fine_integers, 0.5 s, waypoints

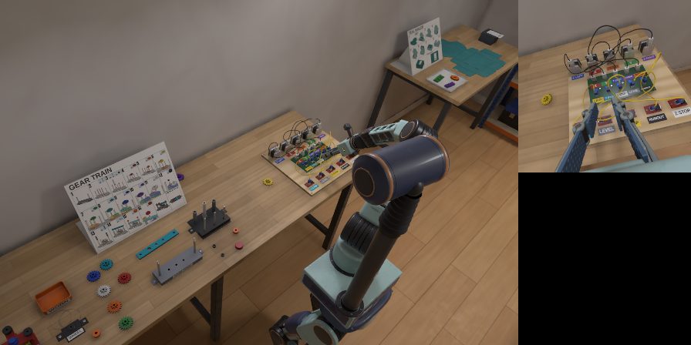R 491 -412 151, 61 1 -79, 4 -100 1, 32. Base. Camera -278 822 1384, 49 -51 -71, -64 -76 9
49131,-41185,15099,-29725,-639,-10106,3197,0,0,0

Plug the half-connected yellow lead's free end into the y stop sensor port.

45624,-39889,23586,-30292,-686,-8093,3196,-1,2,0
